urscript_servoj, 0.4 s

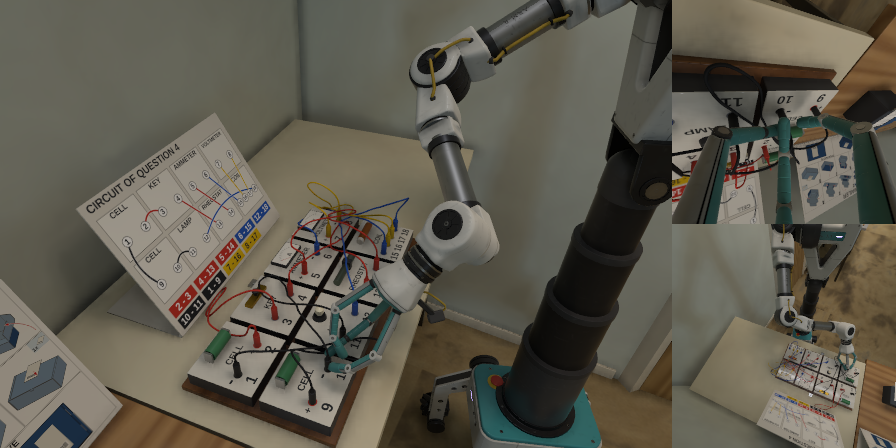R joints 59 -2 -118 88 8 -67 69, 511 271 77, 64 29 -71, 33 73 60, 22, tips 0 -5 197, 23 13 196, 18 -10 179. Torso joints 516. Base. Camera 444 753 711, 9 -79 -60, -99 -12 0
servoj([1.0373, -0.0393, -2.0572, 1.5350, 0.1436, -1.1678, 1.2056])
rq_move(222)
set_thumb([0.000, -0.005, 0.197])
set_index([0.023, 0.013, 0.196])
set_middle([0.018, -0.010, 0.179])
set_torso([0.516])
set_base([0.000, 0.000, 0.0000])

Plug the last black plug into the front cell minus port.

servoj([1.0626, -0.0141, -2.0574, 1.6386, 0.1527, -1.2342, 1.2183])
rq_move(223)
set_thumb([0.000, -0.004, 0.197])
set_index([0.024, 0.014, 0.196])
set_middle([0.018, -0.011, 0.178])
set_base([0.000, 0.000, -0.0001])
